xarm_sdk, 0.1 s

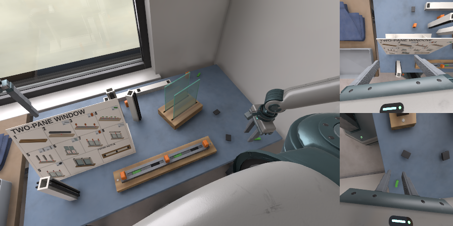R 262 -568 83, 0 1 -100, 91 -42 -1, 39. L 609 250 374, 0 0 -100, 0 -100 0, 128. Base. Head -30 54. Camera 118 -38 809, 51 -29 -81, -50 -87 0
right.set_servo_cartesian([261.6, -568.0, 83.5, -179.6, -0.3, 65.0])
right.set_gripper_position(262)
left.set_servo_cartesian([609.5, 250.0, 374.3, -180.0, 0.1, 0.1])
left.set_gripper_position(850)
base.move(0.0, 0.0, 0.0)
head.move(-30.1, 54.0)

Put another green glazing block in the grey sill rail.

right.set_servo_cartesian([243.3, -633.3, 65.6, -180.0, 0.2, 62.6])
left.set_servo_cartesian([609.6, 249.8, 374.4, -180.0, 0.1, 0.1])
base.move(0.1, 0.0, 0.0)
